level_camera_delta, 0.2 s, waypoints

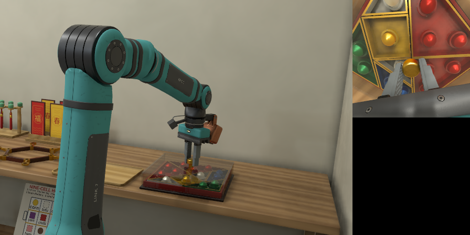R 79 391 1347, 0 100 0, -65 0 76, 29. Camera 468, 1 18 98, 100 -7 0

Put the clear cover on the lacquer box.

R500504500500500500494
